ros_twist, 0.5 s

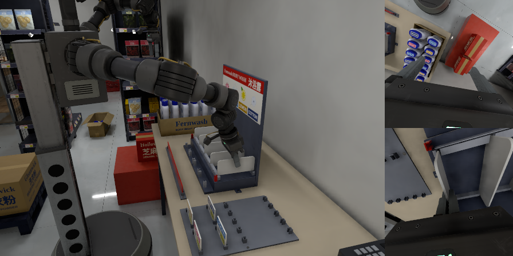R 544 -503 103, 28 -6 -96, 21 98 0, 3. L 494 343 449, 0 0 -100, 0 100 0, 110. Base. Camera 25 -1207 607, 39 84 -38, 90 -43 -1

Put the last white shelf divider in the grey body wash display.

right_twist: {linear: {x: 0.001, y: -0.001, z: -0.032}, angular: {x: 0.00, y: 0.00, z: 0.00}}
right_gripper: {position: 0.000}
left_twist: {linear: {x: 0.000, y: 0.000, z: 0.000}, angular: {x: 0.00, y: 0.00, z: 0.00}}
left_gripper: {position: 0.110}
cmd_vel: {linear: {x: 0.000, y: 0.000}, angular: {z: 0.000}}
